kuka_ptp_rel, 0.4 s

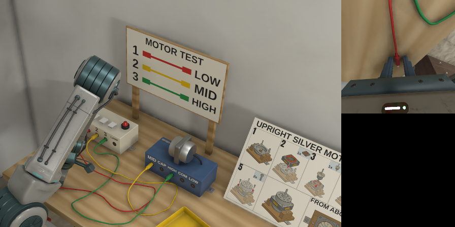R joints 12 41 38 137 -20 13 -81, 332 194 795, -18 29 -94, -86 -51 0, 24. Torso joints 499. Base. Camera -341 -670 1901, 68 42 -60, 56 -83 5

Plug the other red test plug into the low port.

PTP_REL {A1 0.27, A2 0.03, A3 0.12, A4 -0.01, A5 -0.02, A6 0.14, A7 -0.14}
GRIP(0.4)
